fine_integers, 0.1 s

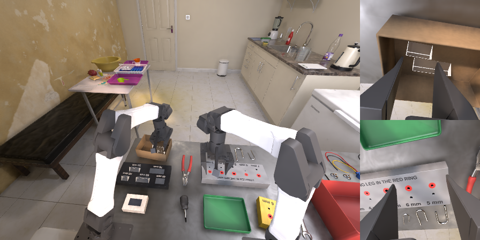R 273 -109 120, -6 -7 -100, -1 100 -7, 75. L 440 164 47, 14 -2 -99, 18 98 0, 48. Camera -74 8 658, 78 7 -62, 9 -100 0
27260,-10922,12045,65,-30783,1135,7500,43958,16423,4710,2791,29906,-157,4801

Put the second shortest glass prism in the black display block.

27262,-10891,12041,72,-30781,1159,7500,43951,16427,4624,2791,29906,-157,4801
